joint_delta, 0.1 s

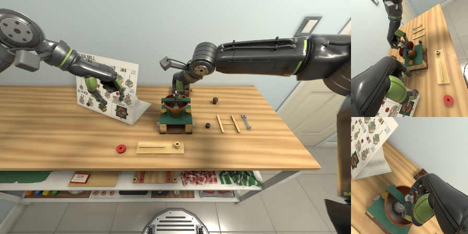R joints 116 25 -110 97 83 -51 67, 536 0 180, -3 18 -98, 97 26 1, 8, tips 18 30 106, 18 63 108, 6 44 64, -10 42 57, -22 41 52. L joints 103 63 -76 106 115 -77 -17, 430 212 244, 0 -1 -100, -43 90 0, 22, tips 15 -21 125, 15 -73 126, 7 -43 74, -10 -40 66, -21 -39 59. Torso joints 406. Base. Head 0 46. Camera 104 1 497, 70 0 -72, 0 -100 0

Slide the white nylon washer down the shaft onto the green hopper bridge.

R488512488509493535515492t500503499i501495498m500500500r500501500l500500500 L499501500500500500498500t500500500i500499500m500500500r500500500l501500499 E500500
